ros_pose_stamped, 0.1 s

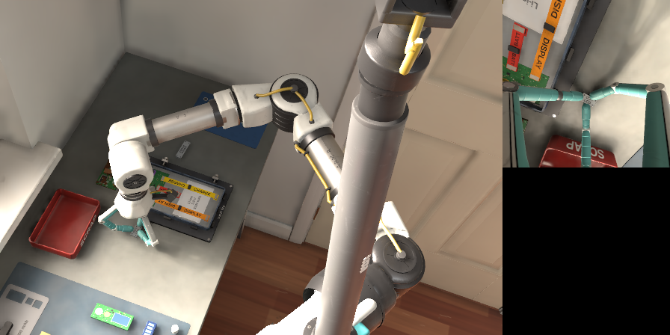R 545 46 762, 0 0 -100, -48 87 0, 14, tips 0 -12 167, 12 7 167, -13 7 167. Camera -29 344 2037, 37 -42 -83, -62 -77 11
pose: {position: {x: 0.5455, y: 0.0456, z: 0.7624}, orientation: {x: -0.250, y: 0.968, z: 0.002, w: 0.000}}
gripper: {position: 0.0141}
thumb: {thumb_x: 0.0000, thumb_y: -0.0124, thumb_z: 0.1667}
index: {index_x: 0.0118, index_y: 0.0068, index_z: 0.1670}
middle: {middle_x: -0.0126, middle_y: 0.0069, middle_z: 0.1671}

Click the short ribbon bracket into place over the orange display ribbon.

pose: {position: {x: 0.5456, y: 0.0454, z: 0.7628}, orientation: {x: -0.250, y: 0.968, z: 0.002, w: 0.000}}
gripper: {position: 0.0099}
thumb: {thumb_x: 0.0000, thumb_y: -0.0113, thumb_z: 0.1657}
index: {index_x: 0.0091, index_y: 0.0059, index_z: 0.1654}
middle: {middle_x: -0.0098, middle_y: 0.0053, middle_z: 0.1655}
